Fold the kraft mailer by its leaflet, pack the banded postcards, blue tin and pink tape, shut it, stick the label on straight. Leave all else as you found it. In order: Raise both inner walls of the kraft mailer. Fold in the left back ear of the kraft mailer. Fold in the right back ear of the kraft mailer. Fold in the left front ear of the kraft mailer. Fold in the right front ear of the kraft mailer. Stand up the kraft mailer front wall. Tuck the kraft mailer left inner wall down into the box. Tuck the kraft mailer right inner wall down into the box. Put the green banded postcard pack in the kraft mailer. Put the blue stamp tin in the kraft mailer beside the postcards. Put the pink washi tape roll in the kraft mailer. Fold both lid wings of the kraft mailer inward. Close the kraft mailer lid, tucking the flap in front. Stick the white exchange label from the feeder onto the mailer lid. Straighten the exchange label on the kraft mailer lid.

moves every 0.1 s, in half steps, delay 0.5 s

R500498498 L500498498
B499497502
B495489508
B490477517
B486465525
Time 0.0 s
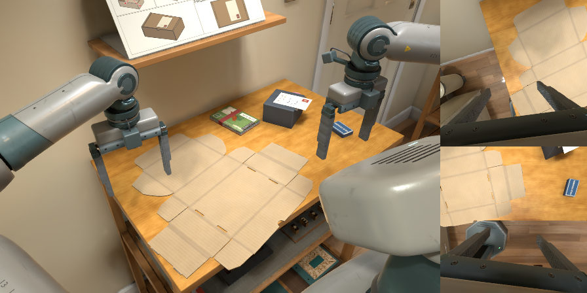C538 R571627407500600500588500548128e655575403 L449636389500600500588500548128e403581319

B483455532
B480448537
B477443541
B477440544
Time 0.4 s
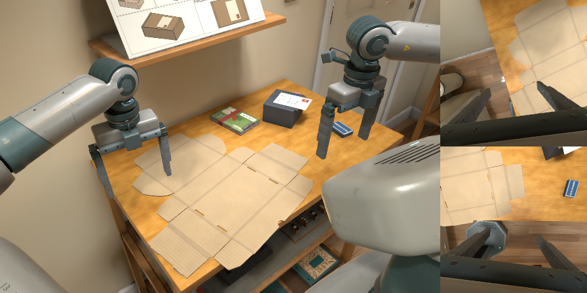C538 R572627407500600500587500550128e655576404 L450636388500600500587500550128e404581318

B477439545
B477440543
B478444540
B481451536
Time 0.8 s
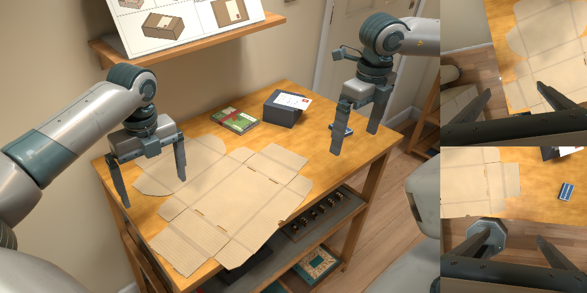C538 R581627412500600500582500558128e663576416 L461635380500600500582500558128e420581307

B485460530
B488470522
B492481514
B496492506
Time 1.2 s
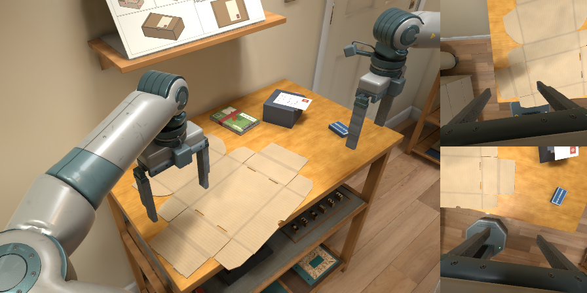C538 R590627419500600500573500568128e671576433 L476635372500600500573500568128e445581294

hold
hold
hold
hold
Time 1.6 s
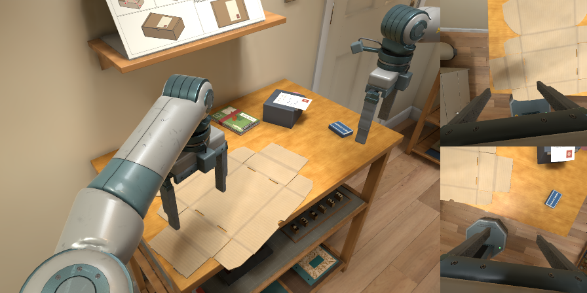C538 R596627425500600500568500574128e675575447 L486636369500600500568500574128e463581287

hold
hold
hold
hold
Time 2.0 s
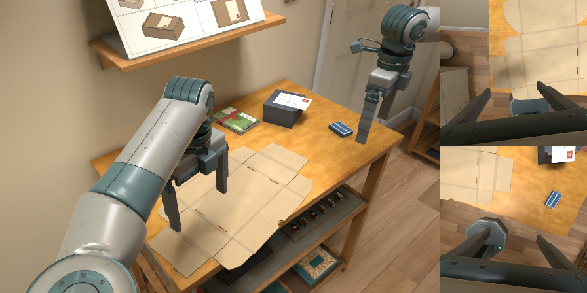C538 R595627424500600500567500574128e675575448 L485636368500600500567500574128e465581286

R461516527502500502460 L474508469502500504460
R422532555505500505460 L447518442507500505460
R390546577507500507460e422504521 L424526420509500507460
R383548580509500507460e418502520 L422530417509500507460
R385550582509500507460e413502516 L431532426507500507460
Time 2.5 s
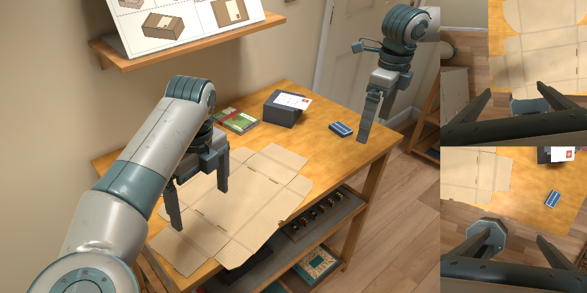C538 R596627425500600500567500574128e676576448 L486635368500600500567500574128e465581287

R391552581507500507460 L442538438503500506460
R404558572505500505460 L457548461500500502469
R420564558 L472556481498500498500
R446574539500500500500 L485562496495500495500
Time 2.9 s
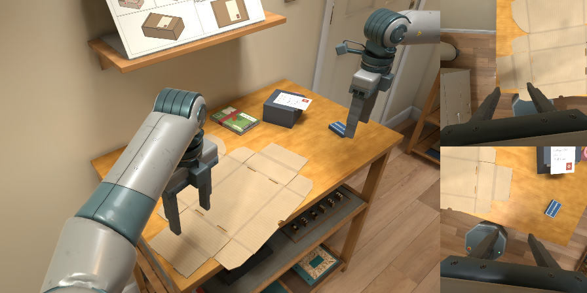C538 R585631432498600501567500574080e668576450 L479638361497600503567500574071e463584276

R467582524496500496500e451532512 L493566505493500495500e496526519
R481588512493500493500 L495568509493500493500
R487586508493500493500 L495566511493500493500
R492566503495500495500 L497552506
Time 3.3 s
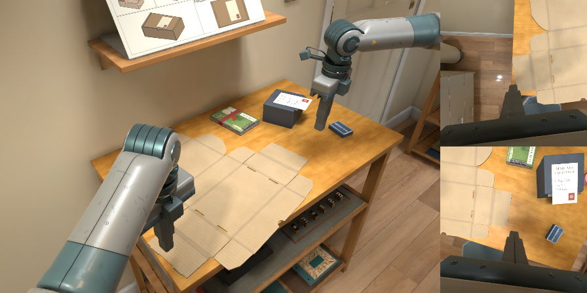C538 R566641446495600504567500574000e654578453 L468645349494600506567500574000e460590262

R496542500 L498536502
R500524500 L502524500
R502518500 L504518498
R502512500 L502512498
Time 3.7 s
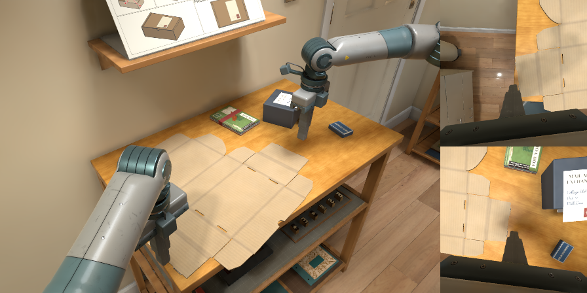C538 R558655452498600502567500574000e645583455 L465657350498600502567500574000e459595264

hold
R500502498
hold
hold
